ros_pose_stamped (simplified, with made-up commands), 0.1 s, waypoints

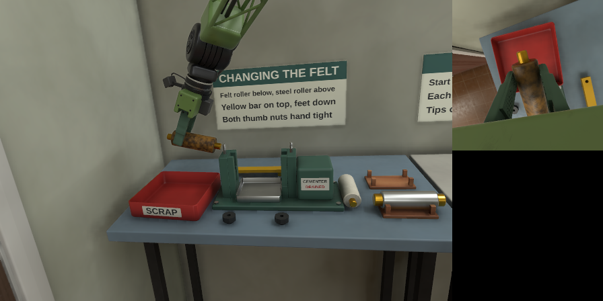R 1049 304 166, 23 35 -91, 83 -56 -1, 38. Base. Camera 246 452 411, 90 -30 -33, -34 -93 -9
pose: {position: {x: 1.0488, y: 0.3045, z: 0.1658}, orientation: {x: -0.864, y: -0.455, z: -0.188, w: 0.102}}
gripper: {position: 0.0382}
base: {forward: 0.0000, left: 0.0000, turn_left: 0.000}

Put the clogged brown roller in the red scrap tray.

pose: {position: {x: 1.0740, y: 0.3496, z: 0.0996}, orientation: {x: -0.850, y: -0.480, z: -0.187, w: 0.108}}
gripper: {position: 0.0277}
base: {forward: -0.0001, left: 0.0001, turn_left: 0.000}
